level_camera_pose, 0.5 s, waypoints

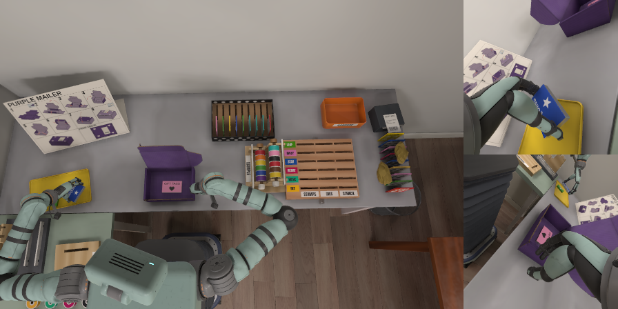R -140 1299 199, 15 99 -2, -98 16 14, 26, tips 13 20 104, 17 59 105, 3 58 105. L -699 1320 205, -1 100 0, -47 0 -88, 77, tips 12 6 104, 18 -83 106, 4 -83 106. Base. Camera 2206, -1 96 27, 100 1 0
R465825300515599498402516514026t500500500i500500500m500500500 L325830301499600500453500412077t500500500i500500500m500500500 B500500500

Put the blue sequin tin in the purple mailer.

R465825300515599498402515514026i500500501 L372825306500600500417500444062t500490502i499507501m500504500
